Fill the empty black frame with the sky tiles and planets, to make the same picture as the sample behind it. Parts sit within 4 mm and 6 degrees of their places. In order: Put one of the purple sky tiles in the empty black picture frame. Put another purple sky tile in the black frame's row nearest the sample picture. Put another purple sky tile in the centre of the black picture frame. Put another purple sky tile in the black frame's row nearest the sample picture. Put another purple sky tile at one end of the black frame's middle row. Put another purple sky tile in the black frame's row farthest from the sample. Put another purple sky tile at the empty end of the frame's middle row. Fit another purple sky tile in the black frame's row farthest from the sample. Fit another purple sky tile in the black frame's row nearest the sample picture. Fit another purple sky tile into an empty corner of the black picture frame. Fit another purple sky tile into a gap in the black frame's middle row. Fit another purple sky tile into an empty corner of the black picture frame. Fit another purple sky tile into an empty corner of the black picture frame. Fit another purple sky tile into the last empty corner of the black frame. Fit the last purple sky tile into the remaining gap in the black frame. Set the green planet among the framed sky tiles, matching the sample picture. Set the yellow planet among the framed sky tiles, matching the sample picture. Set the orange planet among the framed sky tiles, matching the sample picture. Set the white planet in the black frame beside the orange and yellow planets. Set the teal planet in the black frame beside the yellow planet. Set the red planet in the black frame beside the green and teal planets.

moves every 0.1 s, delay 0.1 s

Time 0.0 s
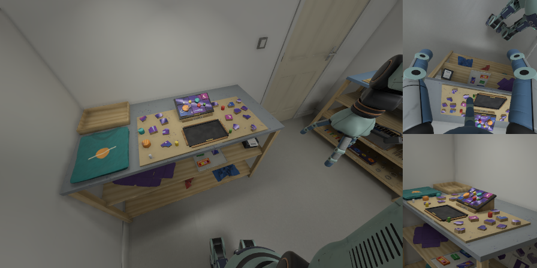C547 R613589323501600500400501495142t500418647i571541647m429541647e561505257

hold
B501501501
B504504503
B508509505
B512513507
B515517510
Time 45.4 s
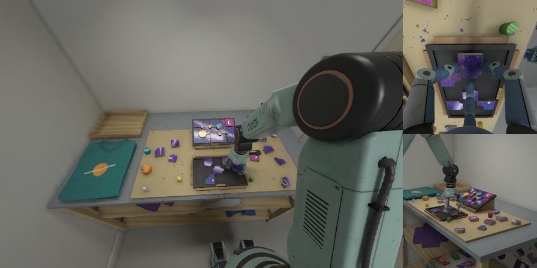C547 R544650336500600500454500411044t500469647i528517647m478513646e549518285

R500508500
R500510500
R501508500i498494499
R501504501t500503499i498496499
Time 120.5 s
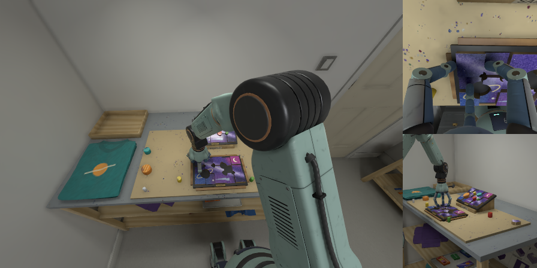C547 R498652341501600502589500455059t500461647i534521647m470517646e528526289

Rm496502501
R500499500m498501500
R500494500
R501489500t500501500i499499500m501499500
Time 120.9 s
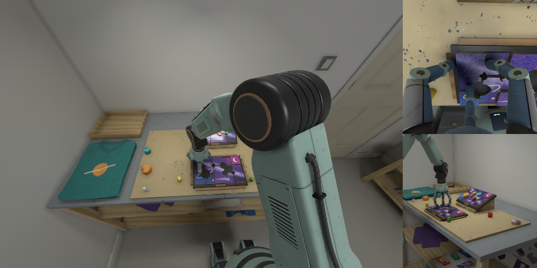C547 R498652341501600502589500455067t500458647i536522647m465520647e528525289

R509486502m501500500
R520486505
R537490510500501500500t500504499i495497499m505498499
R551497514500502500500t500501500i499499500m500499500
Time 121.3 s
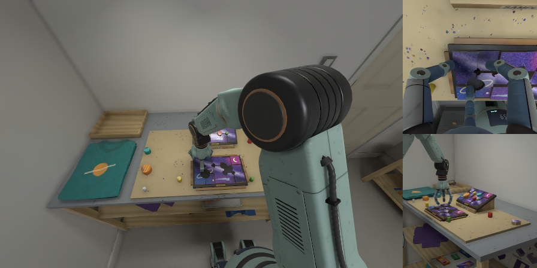C547 R502646342501600502589500455065t500459647i536521647m466520647e531522287

R558500516500502500500t500504499i495497499m504497499
R561500517500502500500t500500501i501500500m498501500
R563500517500502500500t500500501
R563500518500502499500t500499500
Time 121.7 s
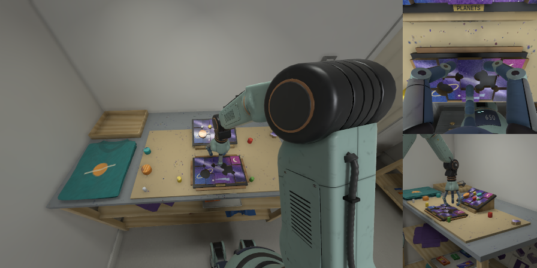C547 R527645348500600502588501453058t500462646i532519646m468518646e542521288

R563500519500502499500
R562500520500502499500
R561500520500502499500
R562500521500502499500
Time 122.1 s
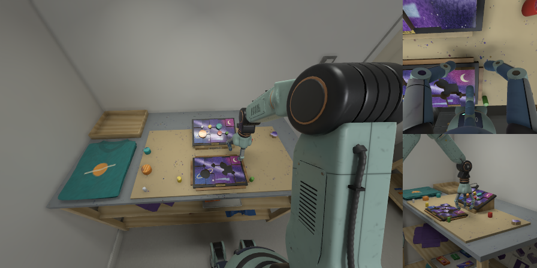C547 R554645356500600501587501450062t500461646i534519646m466520646e553523292

R560500522500502500500
R560500523500502500500
R560500524500502499500
R559500526501502499500
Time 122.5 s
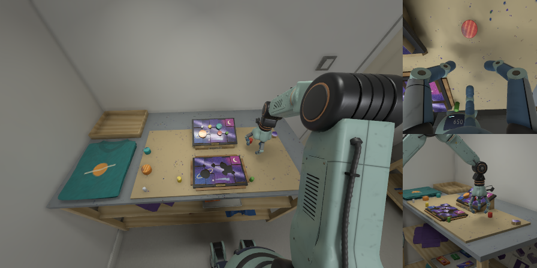C547 R581645366500600501585501448062t500461646i534519646m466520646e565530298

R558500528501502499500
R556500531500503499500
R551502536
R543505539501502500500
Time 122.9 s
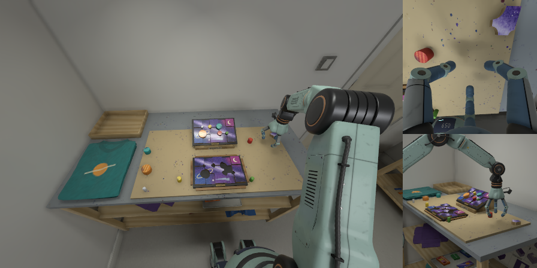C547 R606645378500600500583500445062t500461646i534519646m466520646e577543306

R527506534
R511505525501501499500
R502502513
hold
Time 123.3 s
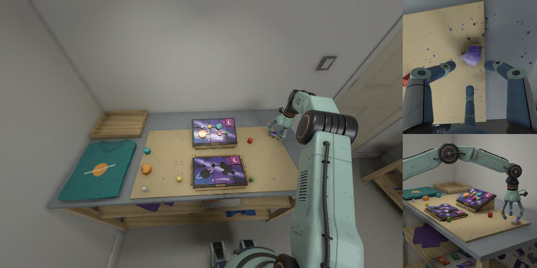C547 R619647391500600500582500443062t500461646i534519646m466520646e585563314

hold
hold
R500506500
R501511500500499500500
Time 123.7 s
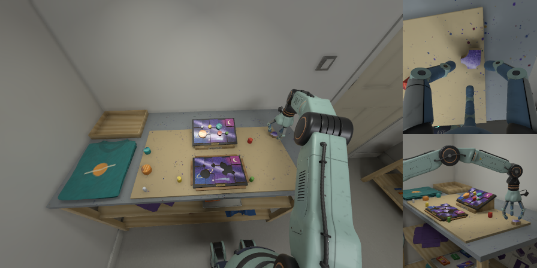C547 R619647392501600501582500443062t500461646i534519646m466520646e585564315

R501513500
R501512500
R500510500t500503500i496498500m504498500
R500506500t500504500
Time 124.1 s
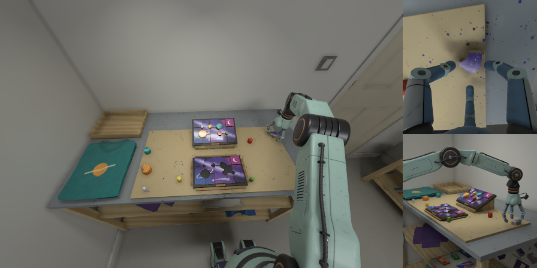C547 R619652392501600501582500443062t500461646i534519646m466520646e585566315

Rt500502500i499500500m501499500
Rt500503499i496498499m504498499
Rt500504500i497498500m503498500
Rm503498501
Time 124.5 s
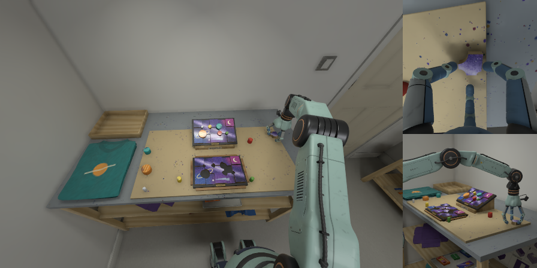C547 R619653392501600501582500443054t500465646i530518646m470518646e586567315

Rt500503501i497498501m503498501
Rt500499500i501500500m503498500
Rt500501500i499499500m501499500
Rt500504499i496497499m503498499
hold
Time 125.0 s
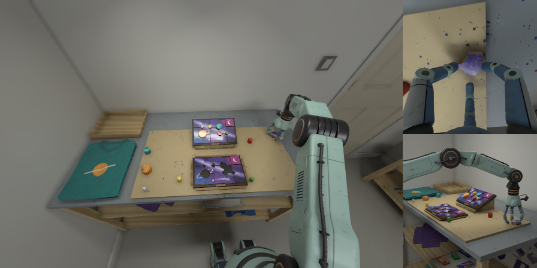C547 R619653392501600501582500443048t500467647i529517646m474515646e586567315

R499499499m503498499
R493494495t500504499i496497499
R484488488
R470482478500499500500i496496499
R459480469500498500500
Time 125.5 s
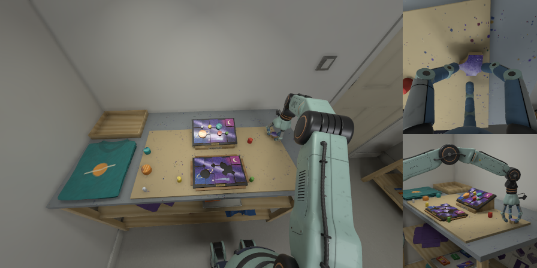C547 R616651390501600501582500443045t500469646i527517647m476513645e583560314

R453485464499498500500
R451492463499498501500
R450497463499497501500
R449500461
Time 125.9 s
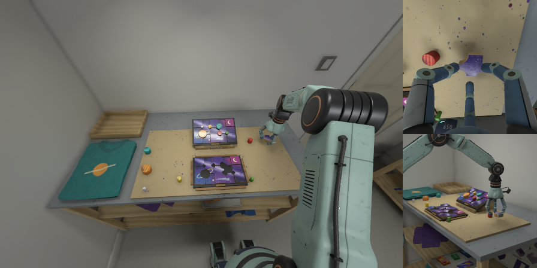C547 R597645376501600501584500446044t500469646i527517647m476513645e572538304

R450501462499498500500
R449500462499498500500i497495499
R450500462499498501500
R450500462499498501500
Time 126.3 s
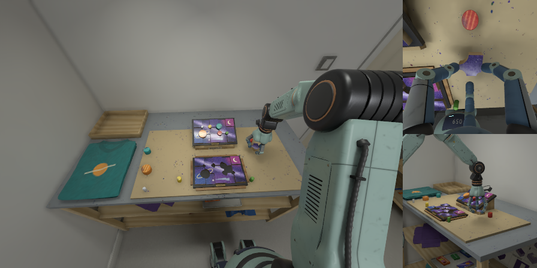C547 R574645359501600501586500449044t500469646i527517647m476513645e561526294

R450500462499498501500
R450500462500498501500
R452500464500498500500
R456501467499498500500
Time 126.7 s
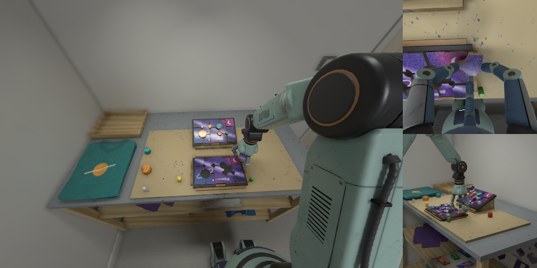C547 R552645342500600501588500452045t500469646i527517647m476513645e552517284

R467502475499498501500
R478502484
R490502493
R497501498
